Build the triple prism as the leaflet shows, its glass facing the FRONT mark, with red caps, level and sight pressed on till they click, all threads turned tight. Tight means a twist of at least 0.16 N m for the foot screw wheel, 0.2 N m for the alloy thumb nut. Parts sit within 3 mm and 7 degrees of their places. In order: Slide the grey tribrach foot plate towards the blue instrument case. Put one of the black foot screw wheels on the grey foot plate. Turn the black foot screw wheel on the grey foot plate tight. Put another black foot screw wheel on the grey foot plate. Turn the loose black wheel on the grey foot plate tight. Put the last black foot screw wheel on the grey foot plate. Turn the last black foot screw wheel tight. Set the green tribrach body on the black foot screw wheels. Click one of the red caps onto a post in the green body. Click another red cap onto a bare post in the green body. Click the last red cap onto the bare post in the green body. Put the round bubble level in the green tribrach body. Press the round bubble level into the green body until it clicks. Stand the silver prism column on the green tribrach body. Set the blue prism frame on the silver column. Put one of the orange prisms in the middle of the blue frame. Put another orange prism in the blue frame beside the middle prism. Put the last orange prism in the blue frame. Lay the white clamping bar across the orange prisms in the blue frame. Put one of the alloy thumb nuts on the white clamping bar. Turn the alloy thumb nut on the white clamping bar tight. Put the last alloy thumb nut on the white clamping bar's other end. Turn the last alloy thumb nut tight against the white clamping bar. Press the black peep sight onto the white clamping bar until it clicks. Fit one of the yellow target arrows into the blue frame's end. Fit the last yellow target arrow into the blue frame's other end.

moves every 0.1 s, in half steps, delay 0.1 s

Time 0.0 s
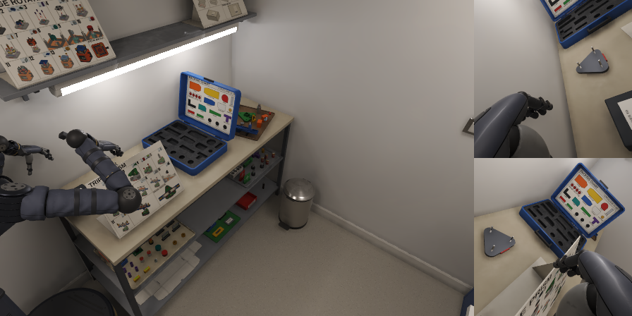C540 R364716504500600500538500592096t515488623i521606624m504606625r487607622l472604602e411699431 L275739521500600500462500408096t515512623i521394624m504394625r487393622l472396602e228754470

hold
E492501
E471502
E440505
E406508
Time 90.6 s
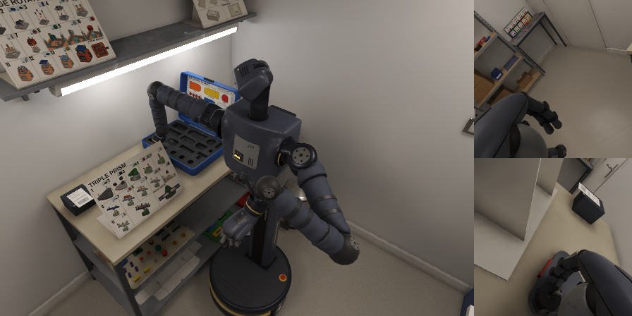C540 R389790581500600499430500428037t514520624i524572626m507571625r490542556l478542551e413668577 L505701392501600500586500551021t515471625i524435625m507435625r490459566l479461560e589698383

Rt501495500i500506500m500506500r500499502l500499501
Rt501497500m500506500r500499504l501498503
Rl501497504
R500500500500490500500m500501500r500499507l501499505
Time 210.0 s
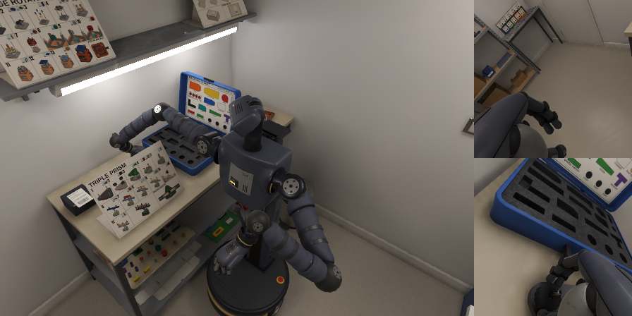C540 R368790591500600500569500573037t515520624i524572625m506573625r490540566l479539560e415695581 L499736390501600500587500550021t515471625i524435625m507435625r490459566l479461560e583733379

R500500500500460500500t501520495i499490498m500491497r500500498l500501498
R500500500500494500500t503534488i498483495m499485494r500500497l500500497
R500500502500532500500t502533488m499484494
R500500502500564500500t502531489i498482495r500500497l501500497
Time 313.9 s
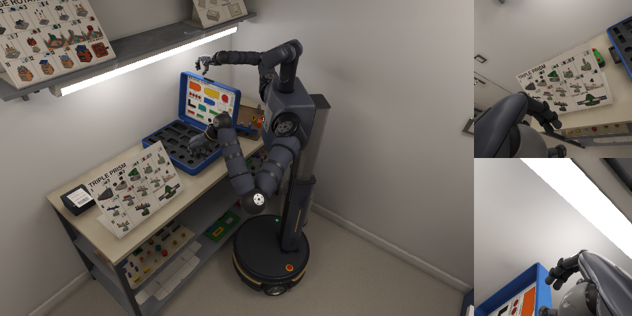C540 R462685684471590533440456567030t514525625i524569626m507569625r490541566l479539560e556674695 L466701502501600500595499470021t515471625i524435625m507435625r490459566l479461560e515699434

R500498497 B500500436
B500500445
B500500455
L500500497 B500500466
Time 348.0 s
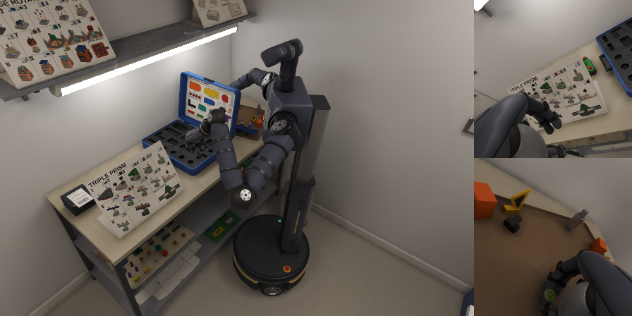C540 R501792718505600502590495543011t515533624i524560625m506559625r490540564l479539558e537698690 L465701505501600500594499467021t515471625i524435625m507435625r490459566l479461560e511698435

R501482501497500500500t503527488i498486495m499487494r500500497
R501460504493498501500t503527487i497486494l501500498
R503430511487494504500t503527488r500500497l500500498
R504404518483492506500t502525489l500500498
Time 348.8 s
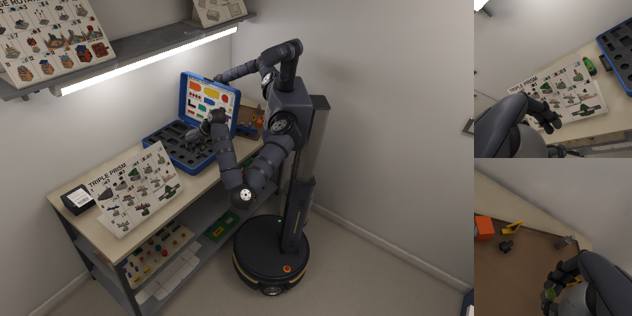C540 R502760723499599487584508554011t515534623i523560625m505559625r490541558l478541553e551676695 L465701505501600500594499467021t515471625i524435625m507435625r490459566l479461560e511698435

R486412489497476508500
R479412479498470510500r500501499l500501499
R475422471500470511500e534468497
R472430466503470511500e528480497
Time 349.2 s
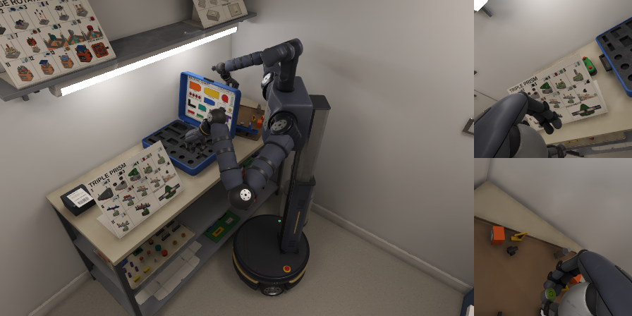C540 R498742719494599485571514569011t515534623i523560625m506559625r490542556l478542551e558667695 L465701505501600500594499467021t515471625i524435625m507435625r490459566l479461560e511698435

R471430462507468513500t501523491r499502499e527480496
R469426460508466514500e527480496
R473420462513466516500e531480495
R476414462514468517500e533476493
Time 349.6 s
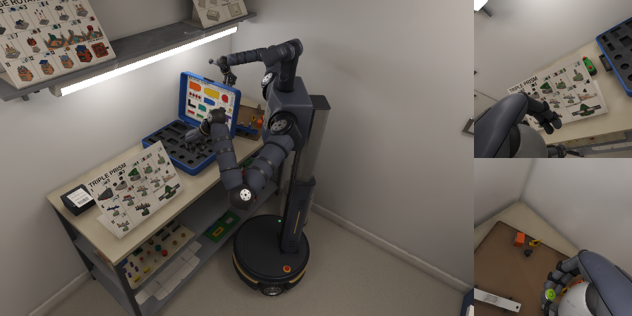C540 R491726711487599490550515585011t515533623i523560625m506559625r490543556l478542551e564663694 L464701505501600500594499467021t515471625i524435625m507435625r490459566l479461560e512698435

R479410462517468520500i498488496m500489495
R478406463520466523500
R473408464521464524500
R469410466522464526500t502522491i498488495
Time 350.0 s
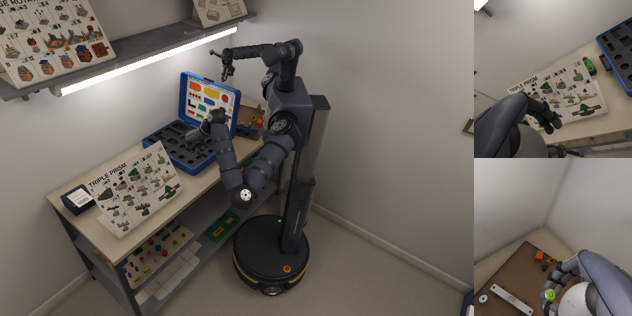C540 R486706703473596500525507597011t515533623i524560625m506559625r490543556l478542551e572658692 L465701505501600500594499467021t515471625i524435625m507435625r490459566l479461560e511698435

R459408461525462529500m499489495
R455412457527460530500t502521492
R462430461522466526500
R472456471515476519500t502522491
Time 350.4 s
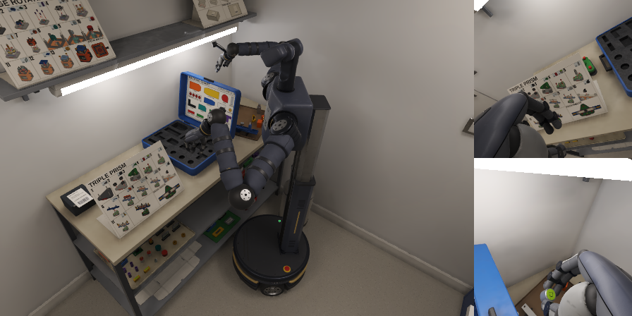C540 R476688695454588507498491600011t515533623i524560625m506559625r490543556l478542551e576657691 L465701505501600500594499467021t515471625i524435625m507435625r490459566l479461560e511698435

R485478484507486510500
hold
Rt502523490m500488494
hold
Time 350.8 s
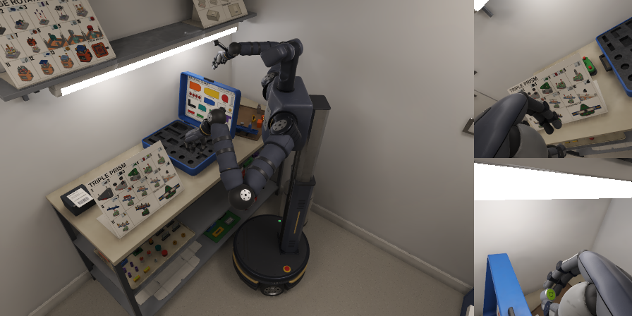C540 R474685693450586506492488599011t515533623i524560625m506559625r490543556l478542551e577657691 L465701505501600500594499467021t515471625i524435625m507435625r490459566l479461560e512698435

hold
hold
Rt503525490i498487495 B500500503
B500500513
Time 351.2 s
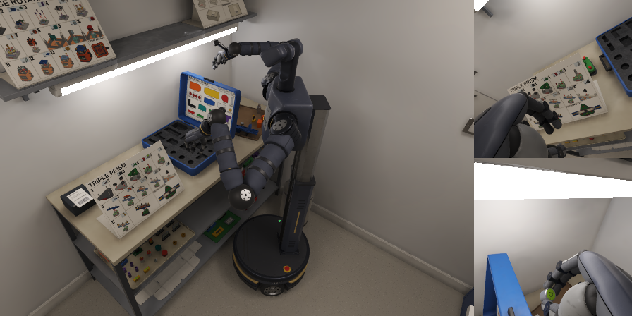C540 R474685693450586506492488599011t515533623i524560625m507559625r490543556l478542551e576657691 L465701505501600500594499467021t515471625i524435625m507435625r490459566l479461560e512698435

Rt503525489 B500500527
R497500497 L500500497 B500500541
B500500553
L500500494 B500500563
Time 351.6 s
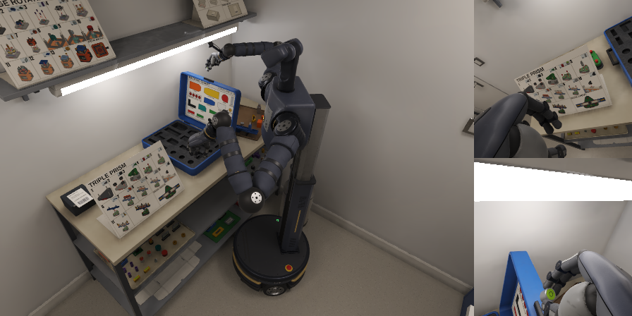C540 R462685684449586502483488598011t515534623i525559625m507559625r490543556l478542551e567657691 L470701496501600500597499475021t515471625i524435625m507435625r490459566l479461560e520698431

R499498496 B500500570
B500500574
B500500575
R500500500 B500500573
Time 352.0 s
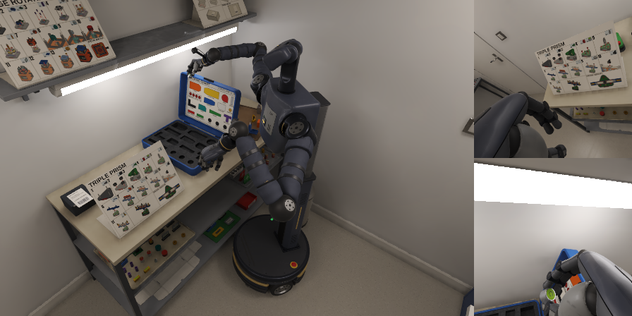C540 R435685653450586490461488591011t515534623i525559625m507559625r490543556l478542551e532657685 L487701473501600500600499499021t515471625i524435625m507435625r490459566l479461560e555698422

B500500568
Rt503524490 B500500561
B500500551
R501500504 L501500502 B500500539
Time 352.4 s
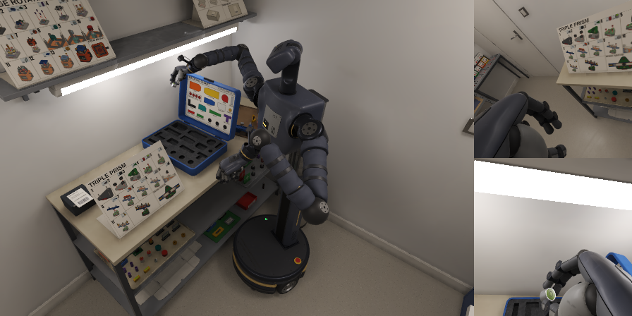C540 R420685626453586481445488582011t515534623i525559625m507559625r490543556l478542551e509657675 L504701458500600500598500517021t515471625i524435625m507435625r490459566l479461560e580698420

B500500525
R501500504 L499500502 B500500511
R501500506 L497500505
hold
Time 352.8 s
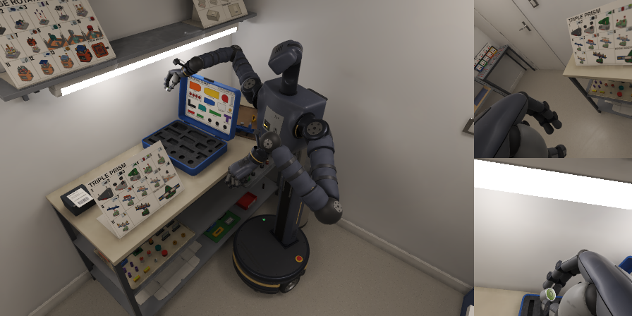C540 R417685619454586479441488580011t515534623i525559625m507559625r490543556l478542551e504657672 L509701455500600500598500522021t515471625i524435625m507435625r490459566l479461560e586698421

hold
Rt504524491
R502500498 L502500498
hold
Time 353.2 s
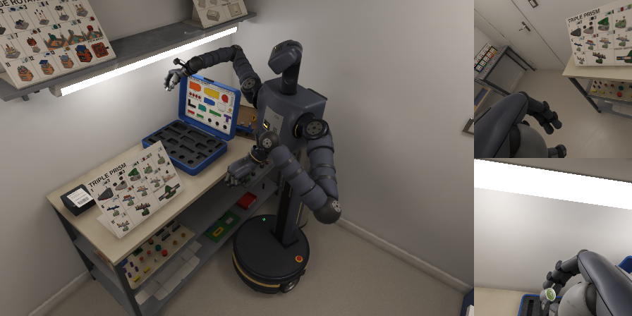C540 R417685620454586479441488580011t515533623i525559625m507559625r490543556l478542551e505657672 L509701456501600500598499522021t515471625i524435625m507435625r490459566l479461560e585698421

hold
hold
R494500489507490494500
R487498476516480488500t504523491
R480492465522472487500
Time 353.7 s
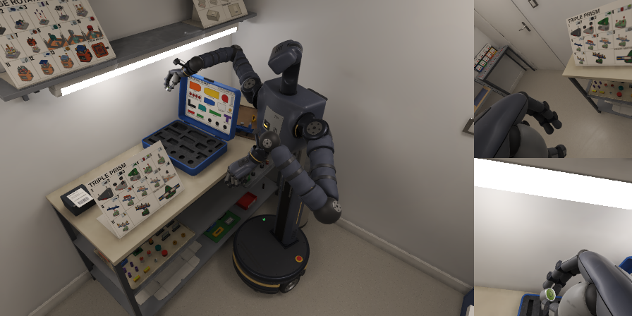C540 R416685619457588480437487577011t515533623i525559625m507559625r490543556l478542551e502658671 L509701456500600500598500522021t515471625i524435625m507435625r490459566l479461560e586698421

R477488460523464485500t504522491i497488495m498489494
R478484458523460485500m498489495
R481482461522462487500
R484486467516466490500t503524490i497487495m500489495
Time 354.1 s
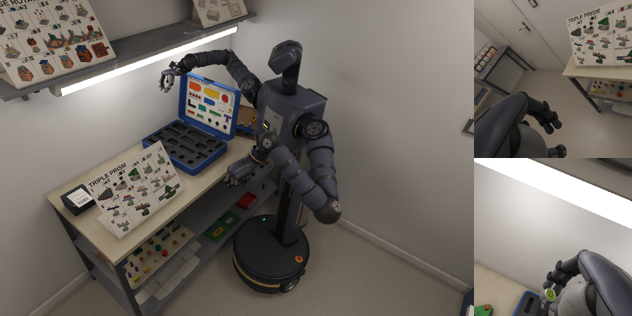C540 R412682610472595486418484555011t516533623i524560625m505558624r490543556l478542551e490664667 L508701455501600500598499522021t515471625i524435625m507435625r490459566l479461560e586698421

R486490472513468493500t503525489i497486494
R485494477511472494500
R485498479508476492500t502525489
R483504479507478492500
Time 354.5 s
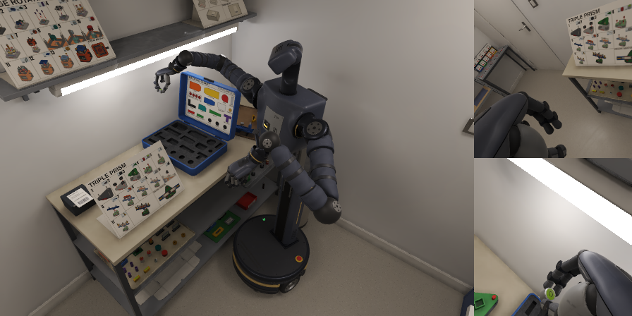C540 R410681605480597490408485536011t517534623i524560625m506558625r490543556l478542551e484669664 L509701455500600500598499522021t515471625i524435625m507435625r490459566l479461560e586698421

R478512476506478490500
R473522469508474488500
R467536460509468484500
R457560444510460479500
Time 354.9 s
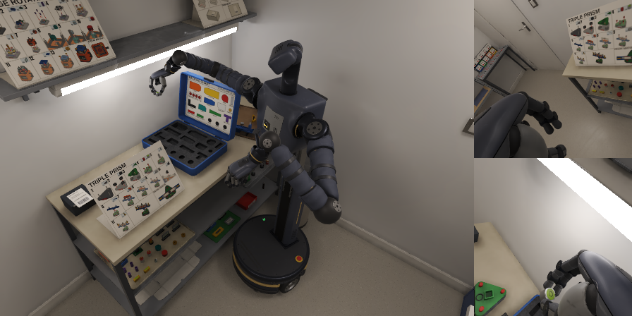C540 R405684599491599493401492515011t516534623i524560625m506558625r490543556l478542551e473679656 L509701456500600500598500522021t515471625i524435625m507435625r490459566l479461560e586698421

R448580430509456476500
R449592427509456474500
R456594432507460476500
R464586447502466481500
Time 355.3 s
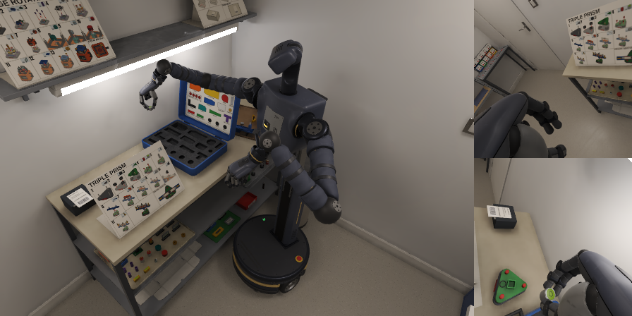C540 R395702585512599499402511483011t516534623i524560625m506558625r490543556l478542551e461690640 L508701455501600500598499522021t515471625i524435625m507435625r490459566l479461560e586698421

R471578461499474484500
R476570477495480489500t501525489
R478564484494484491500
R479560490492486492500
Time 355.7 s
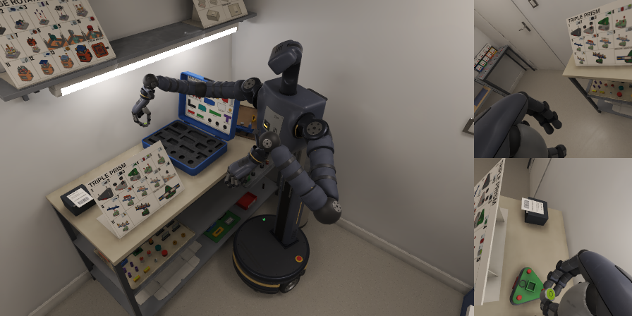C540 R390716578522598502408521466011t516534623i524560625m506558625r490543556l478542551e458694633 L509701455500600500598500522021t515471625i524435625m507435625r490459566l479461560e586698421

R482558492490488494500
R483560496489490496500
R483564498487492499500e503518497
R482572502485492499500
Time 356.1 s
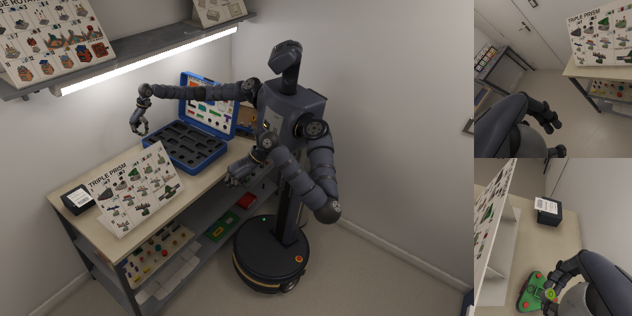C540 R386729575527596498413524456011t516534623i524560624m506559625r490543556l478542551e458699630 L509701455500600500598499522021t515471625i524435625m507435625r490459566l479461560e586698421

R480578504486492501500
R482584500485490505500
R485586497484490510500
R491590496487490515500
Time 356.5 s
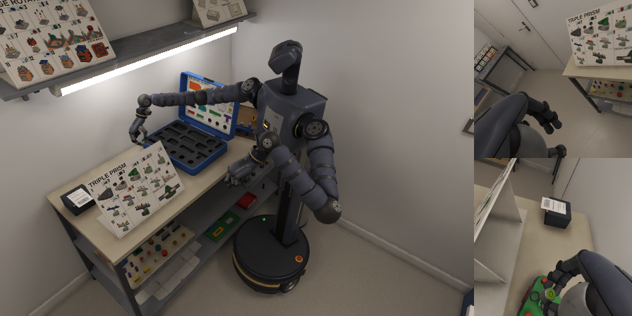C540 R381748575526596488417516447011t516534623i524560624m506559625r490543556l478542551e460707628 L509701455501600500598499522021t515471625i524435625m507435625r490459566l479461560e586698421

R494592493490490519500
R497588495495490522500t500526489m499488494
R501580494501488524500
R503564495509486525500
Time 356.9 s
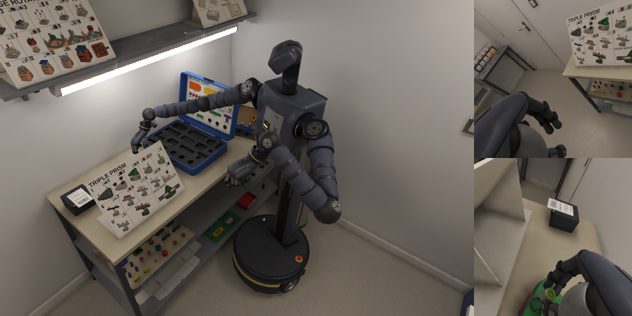C540 R380765574516597484420503441011t515534623i524560624m506559625r490543556l478542551e463714627 L509701455501600500598499522021t515471625i524435625m507435625r490459566l479461560e586698421

R505550493513484524500
R503536495513484522500
R503526497512486518500
R502512498508492510500
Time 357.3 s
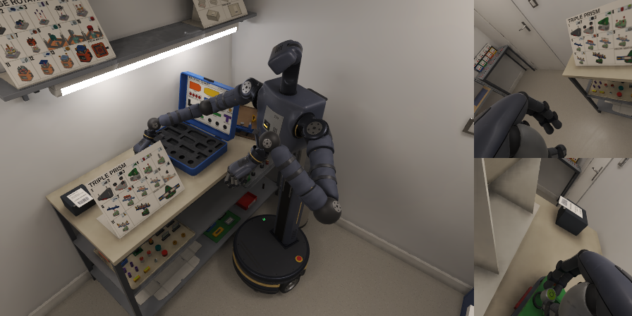C540 R380778573499600494428495431011t514534623i524560624m506559625r490543556l478542551e467719627 L509701455501600500598499522021t515471625i524435625m507435625r490459566l479461560e586698421

hold
Rt503525490
hold
R500500500
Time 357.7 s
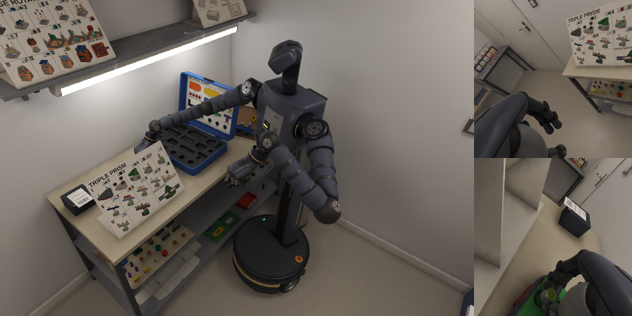C540 R380779573496600496430495429011t514534623i524560624m506559625r490543556l478542551e467719627 L509701455501600500598499522021t515471625i524435625m507435625r490459566l479461560e586698421

R502506500500500502500
R503514497501500504500
R502516498
R500514500
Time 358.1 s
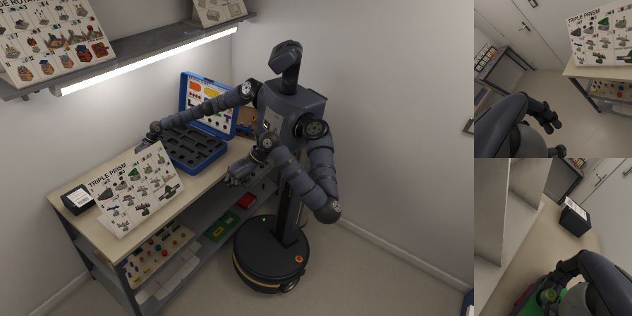C540 R380781573495600497430494429011t514534623i524560624m506559625r490543556l478542551e468720627 L509701455501600500598499522021t515471625i524435625m507435625r490459566l479461560e586698421

R500512500
R502514500
R502516500
R502520502502500500500
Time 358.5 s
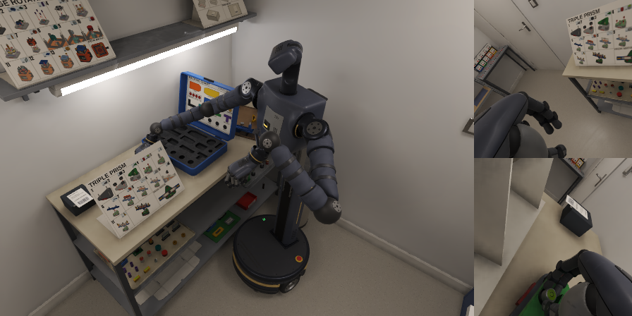C540 R380782573494600496430493429011t514534623i524559624m505559624r490543556l478542551e468721626 L509701456500600500598500522021t515471625i524435625m507435625r490459566l479461560e585698421

R502522502t504526489
R502520502
R502514502t504527488i497486495m500487494
R502508502i497485495
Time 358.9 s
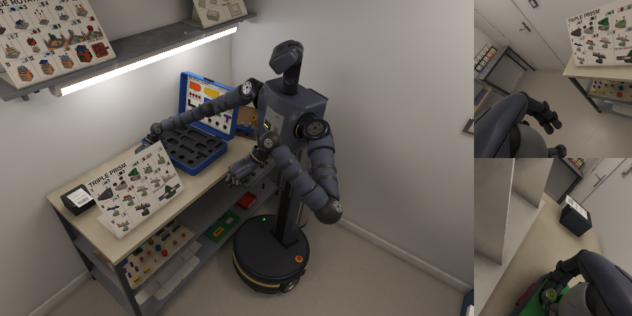C540 R380782573493600497430493429011t514534623i524559624m505559624r490543556l478542551e468721626 L509701455500600500598500522021t515471625i524435625m507435625r490459566l479461560e586698421

R502500502
R502496500i498484494
R502496500
Rt504525490i498485494
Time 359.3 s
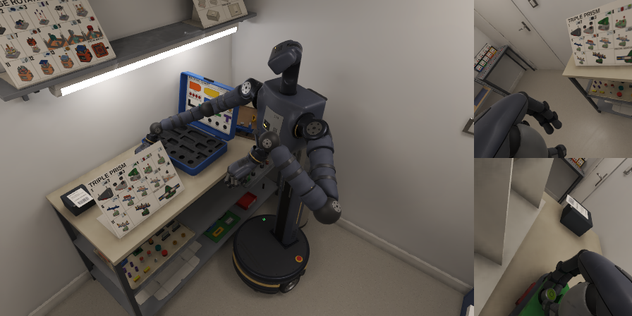C540 R380782573494600497430494429011t514534623i524560625m506559625r490543556l478542551e468721627 L508701455501600500598499522021t515471625i524435625m507435625r490459566l479461560e586698421

hold
Rt504523490i497487494m500488494
Rt504522492i497487495
Rt504521492i497488495m499489495
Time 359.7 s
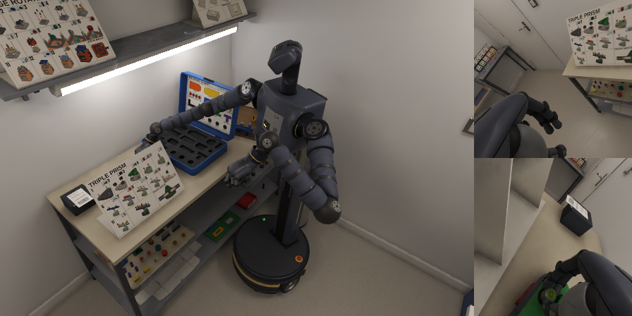C540 R380782573494600497430494429011t514534623i524559625m507560625r490543556l478542551e468721627 L508701455501600500598499522021t515471625i524435625m507435625r490459566l479461560e585698421

R502500500t503516494i497491496m499491496
Rt501506498i499497499m500497499
Rt500499500i501500500m501501500
Rt500498500i501502500m500502500
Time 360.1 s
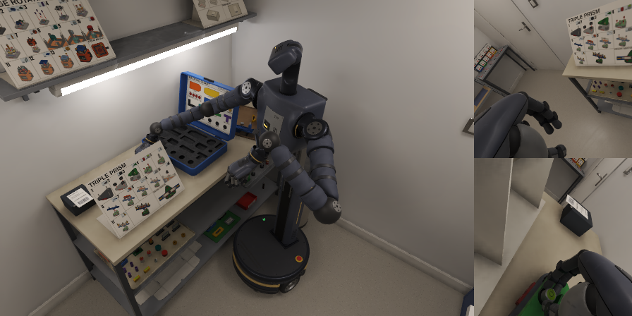C540 R380782573494600497430494429013t514532623i524560625m507561625r490543556l478542551e468721627 L509701455501600500598499522021t515471625i524435625m507435625r490459566l479461560e586698421

Rt500497500i500503500m500503500
Rt500496500i500504500m500504500
Rt501496501i500505500m500506500r500498504l500498503
Ri500504500l500499503
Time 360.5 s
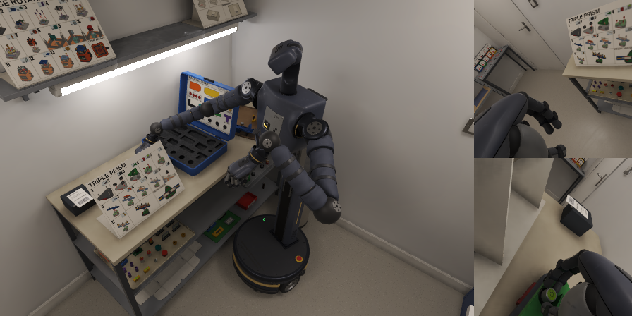C540 R380782573495600497430494429022t514528623i525565625m507565625r490543556l478542552e468721627 L509701455501600500598499522021t515471625i524435625m507435625r490459566l479461560e586698421

Rt501498501i499502500m500502500r500498507l500499504
Rr500500504l501497504
Rr500500503l501498504
Rr500500502
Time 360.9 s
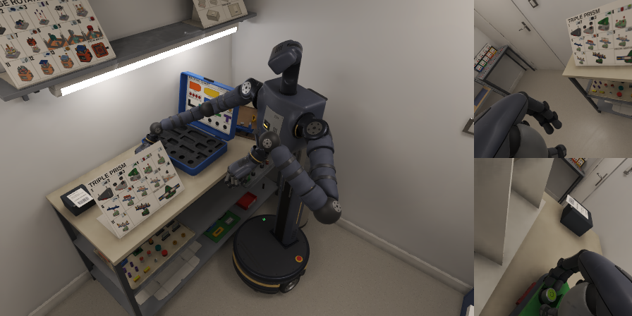C540 R380782573495600497430494429026t514526624i524567625m507567625r490541563l478539558e468721627 L509701455501600500598499522021t515471625i524435625m507435625r490459566l479461560e586698421

Rr500500502l501500502
Rr500500502
R498498500494500493500r500500502
R496496501489500486500t501504500i500498500m500496500l500500501
R496496501490500490500t500505500i500491500m500495500r500499501
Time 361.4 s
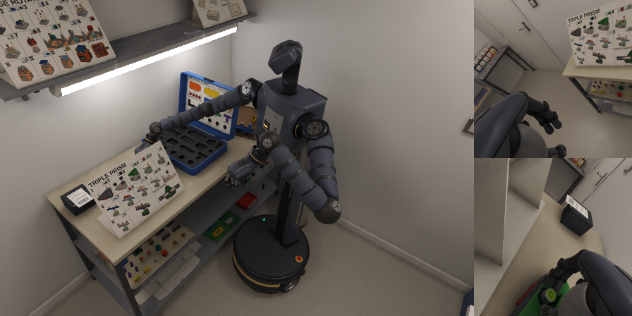C540 R380781573499600493429495429025t515527624i524566625m507567625r490541566l479539559e467720625 L509701455500600500598499522021t515471625i524435625m507435625r490459566l479461560e586698421

Rt500505500
Rt500504500i500496500m500495500
Rt500499500i500501500m500495500
Rt501507498i499497499m499498499
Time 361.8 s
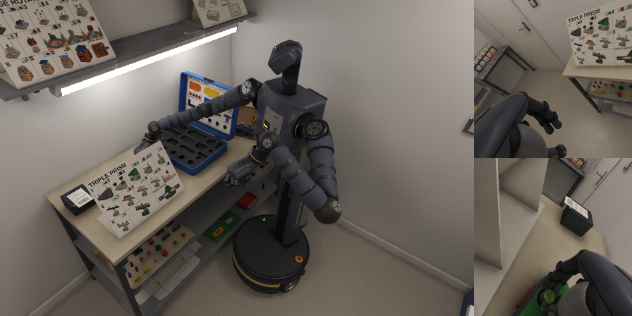C540 R379781573501600491429494429016t515530625i524561625m507561626r490540566l478539560e466720624 L509701455500600500598499522021t515471625i524435625m507435625r490459566l479461560e586698421

Rt502519493i498490497m499493496r500500497l501501498
hold
Rt502520493i498490497m500492496r500500497l501501497
R502504500t502522492i498488496m500490496r500500497l501500497
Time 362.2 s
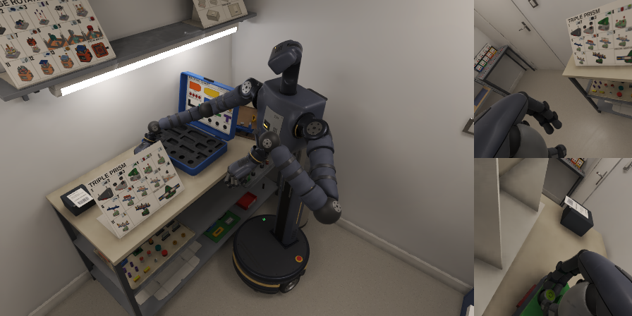C540 R379781573501600491429494429012t515533623i524560625m506560624r490540563l479540558e467720624 L509701455501600500598499522021t515471625i524435625m507435625r490459566l479461560e586698421

R500508500t502523491i498487495m499489495r500500497
R500512500i498488495m499490495r500500497l500500498
R502516500t503525490i498487495m499489495r500500497l500500498
R500520500t504528488i497486494m500488494l500500498
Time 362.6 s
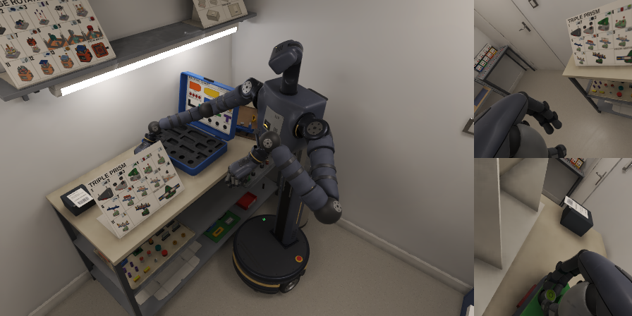C540 R379782573500600491429494430011t515534623i524559625m506560624r490540560l479540555e467721624 L509701455500600500598500522021t515471625i524435625m507435625r490459566l479461560e586698421

R500522502t504530486i497485494m500487494r500501497l500501498
R500522502l500501498
Rt503529487
R500516500r500501499l500501499
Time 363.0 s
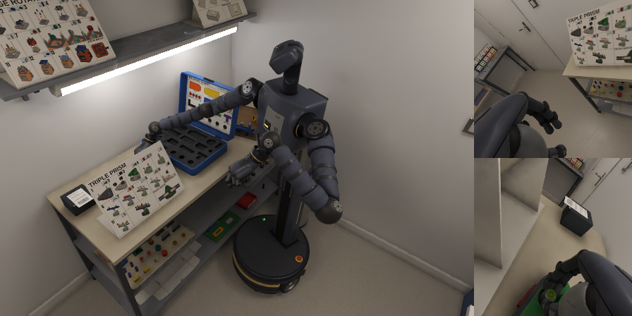C540 R379782573500600491429493430010t515534623i524559625m506560624r490541557l478541552e467721624 L509701455500600500598500522021t515471625i524435625m507435625r490459566l479461560e586698421

R500506500502500498500t503528488m499488494l500501499
R500500500
R500494500t503526489i497486495m500488495r500501499
hold
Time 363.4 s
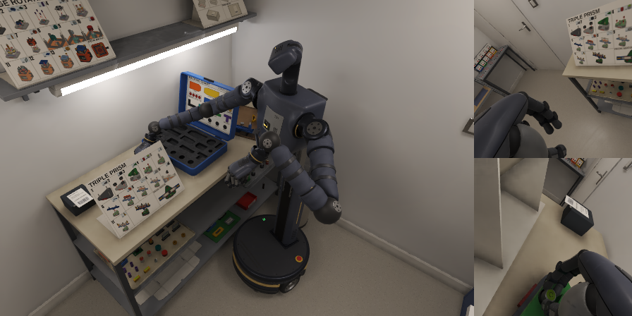C540 R380782573501600491429495430011t514534623i524559625m505560624r490542557l478542551e467721624 L509701455501600500598499522021t515471625i524435625m507435625r490459566l479461560e586698421

Rt503525490m500489495r499502499
Rt503524491i497487495
Rt502523491m499489495
Rt502522491i498488495m500490495
R500496500t502522492
R500494500t502521492m500491496e497492505
